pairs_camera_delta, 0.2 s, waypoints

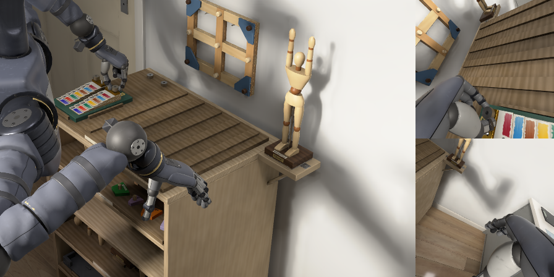R -72 136 1394, -3 85 53, 84 -26 48, 96, tips 15 -12 123, 21 106 124, 4 106 125, -13 107 122, -28 104 102. L -293 -166 2206, -4 85 53, -99 -10 8, 8, tips 16 -30 125, 16 -61 125, 7 -44 65, -10 -41 58, -22 -41 52. Base. Camera 1109, 4 -85 -53

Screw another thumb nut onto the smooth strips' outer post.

R: position x=+0 y=+0 z=+0 | L: position x=+1 y=+0 z=+0 rotation rx=-1.0 ry=+23.8 rz=+14.7 grip=-8 thumb thumb_x=+1 thumb_y=-22 thumb_z=-8 index index_x=+3 index_y=+17 index_z=-6 middle middle_x=+0 middle_y=+0 middle_z=-2 ring ring_x=+0 ring_y=+0 ring_z=-1 little little_x=+0 little_y=+0 little_z=+0 | base forward=+0 left=+0 turn_left=+0.0
